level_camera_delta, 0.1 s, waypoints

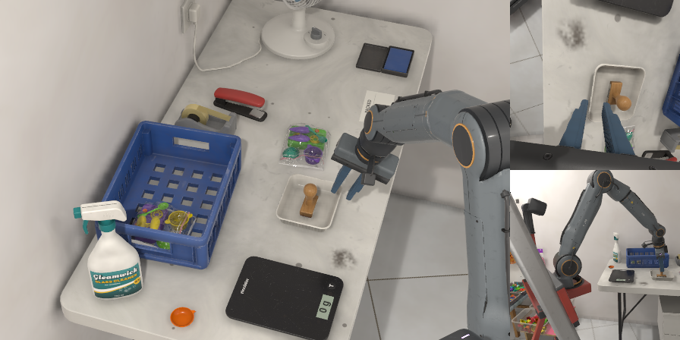R 210 1379 1292, -22 94 24, -91 -29 29, 26. Camera 2219, 1 71 70, 100 -1 0

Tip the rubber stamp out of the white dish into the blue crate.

R490560500500499500500
